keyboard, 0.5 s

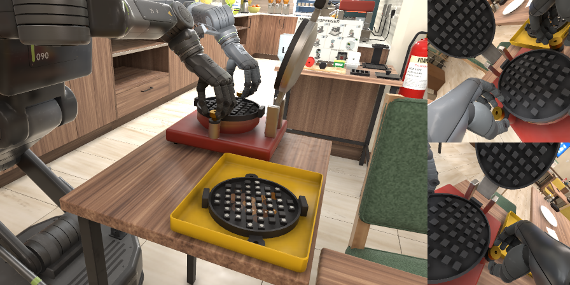R 13 251 733, 0 100 0, 93 1 -38, 31, tips 15 24 124, 21 70 125, 4 69 125, -12 70 122, -28 72 110. L 87 252 920, -1 100 0, -76 -1 65, 32, tips 15 -24 125, 25 -72 126, 4 -70 125, -13 -70 122, -28 -72 109. Base. Camera 1116, 2 42 91, 100 -5 0

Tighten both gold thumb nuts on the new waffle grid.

R> f1 q47 x1 L> d2 q47 x3 index -2 2 0 B 0 0 0.2
